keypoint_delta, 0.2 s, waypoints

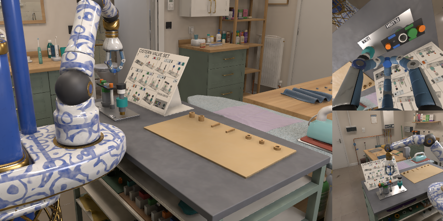R -247 294 1493, 0 100 1, 42 -1 91, 16, tips 0 -16 146, 13 8 146, -15 8 146. Base. Camera 503, 0 32 95, 100 0 0

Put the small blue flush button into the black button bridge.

R471526519506500514494501486t500510496i487493493m514492493
